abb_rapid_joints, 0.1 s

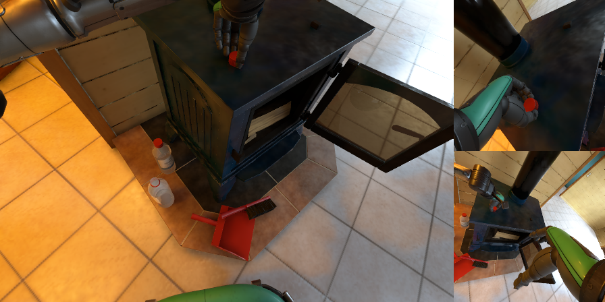R joints 31 89 51 128 -80 102 -142, 440 -323 928, 0 0 -100, 100 1 0, 96, tips 15 -12 123, 21 106 124, 4 106 125, -13 107 122, -28 104 102. L joints 114 3 -79 74 48 -80 63, 681 -122 705, 1 -1 -100, -99 15 -1, 25, tips 15 -25 124, 20 -64 126, 4 -66 126, -12 -58 122, -28 -60 109. Torso joints 13. Camera 296 -15 979, 48 -14 -87, -15 -99 8
T_ROB_R: MoveAbsJ [31.1,89.4,51.2,127.7,-80.4,102.4,-142.1], vmax, fine, tool0;
T_ROB_R: g_MoveTo 96.0;
T_ROB_R: Set_thumb [14.9,-12.0,123.1];
T_ROB_R: Set_index [21.1,105.6,124.2];
T_ROB_R: Set_middle [3.9,106.3,125.3];
T_ROB_R: Set_ring [-12.6,106.7,121.6];
T_ROB_R: Set_little [-28.2,104.3,102.2];
T_ROB_L: MoveAbsJ [113.7,2.8,-79.2,74.3,48.4,-79.9,62.6], vmax, fine, tool0;
T_ROB_L: g_MoveTo 25.1;
T_ROB_L: Set_thumb [15.0,-24.6,124.0];
T_ROB_L: Set_index [20.5,-63.7,126.0];
T_ROB_L: Set_middle [4.0,-65.6,125.5];
T_ROB_L: Set_ring [-12.3,-57.8,121.7];
T_ROB_L: Set_little [-27.7,-59.9,109.2];
Set_torso [13.5];

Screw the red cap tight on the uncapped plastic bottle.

T_ROB_R: MoveAbsJ [30.8,89.7,51.0,127.9,-80.4,101.9,-141.6], vmax, fine, tool0;
T_ROB_L: MoveAbsJ [113.8,2.8,-79.1,74.3,48.6,-80.0,62.6], vmax, fine, tool0;
T_ROB_L: g_MoveTo 9.9;
T_ROB_L: Set_thumb [17.3,-50.1,116.0];
T_ROB_L: Set_index [20.0,-47.6,119.9];
T_ROB_L: Set_middle [4.6,-56.1,122.2];
T_ROB_L: Set_ring [-12.3,-57.9,121.7];
T_ROB_L: Set_little [-27.7,-59.8,109.2];
